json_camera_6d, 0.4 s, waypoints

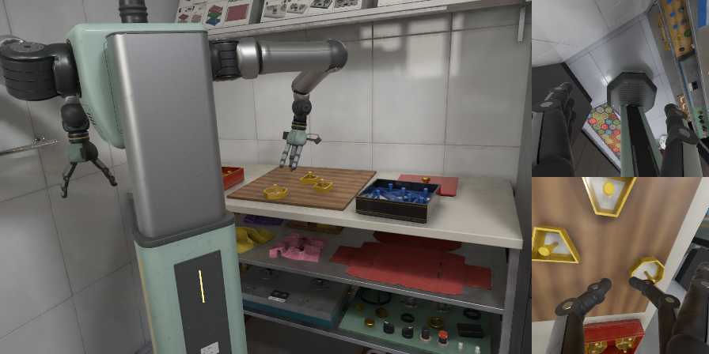R 108 -43 1549, -13 98 17, -29 13 -95, 24, tips 0 -22 146, 23 102 129, 0 20 147, -23 102 129. L -569 30 1256, 7 96 27, 86 -19 46, 126, tips 0 76 145, 23 -74 147, 0 -74 147, -23 -74 147. Base. Camera 495, -7 -96 -27
{"right": {"position": [0.108, -0.043, 1.549], "rotation": [0.949, 0.173, -0.265, -0.289, 0.131, -0.948], "gripper": 0.024, "thumb": [0.000, -0.022, 0.146], "index": [0.023, 0.102, 0.129], "middle": [0.000, 0.020, 0.147], "ring": [-0.023, 0.102, 0.129]}, "left": {"position": [-0.569, 0.030, 1.256], "rotation": [-0.499, -0.205, 0.842, 0.864, -0.195, 0.464], "gripper": 0.126, "thumb": [0.000, 0.076, 0.145], "index": [0.023, -0.074, 0.147], "middle": [0.000, -0.074, 0.147], "ring": [-0.023, -0.074, 0.147]}, "base": [0.000, 0.000, 0.000]}

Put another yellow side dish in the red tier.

{"right": {"position": [0.212, -0.025, 1.521], "rotation": [0.986, 0.154, -0.060, -0.084, 0.152, -0.985], "gripper": 0.025, "thumb": [0.000, -0.023, 0.146], "index": [0.023, 0.103, 0.129], "middle": [0.000, 0.020, 0.147], "ring": [-0.023, 0.102, 0.129]}, "left": {"position": [-0.569, 0.031, 1.256], "rotation": [-0.499, -0.205, 0.842, 0.864, -0.194, 0.464], "gripper": 0.126, "thumb": [0.000, 0.076, 0.145], "index": [0.023, -0.074, 0.147], "middle": [0.000, -0.074, 0.147], "ring": [-0.023, -0.074, 0.147]}, "base": [0.000, 0.000, 0.000]}
